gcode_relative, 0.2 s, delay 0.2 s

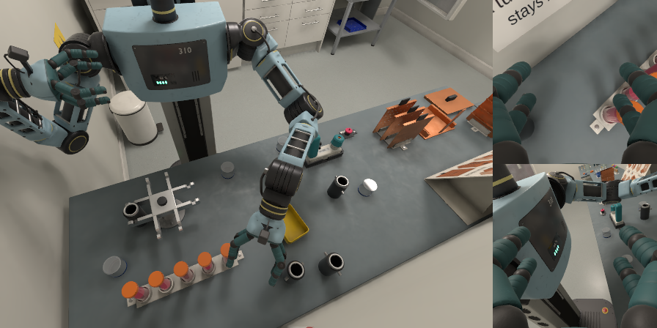R 225 -174 1187, -18 97 -16, 95 13 -29, 85, tips 19 -51 131, 19 51 131, -19 51 131, -19 -51 131. L 670 102 961, 60 -42 -68, -57 -82 1, 85, tips 19 51 131, 19 -50 131, -19 -51 131, -19 51 131. Base. Camera 770 40 1541, -54 16 -82, 23 97 4

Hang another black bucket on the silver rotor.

T1 G91 G1 X0.0 Y0.0 Z0.0 A0.0 B0.0 C0.0 S84.8
T2 G91 G1 X7.5 Y31.2 Z-10.0 A0.3 B0.3 C2.5 S85.0
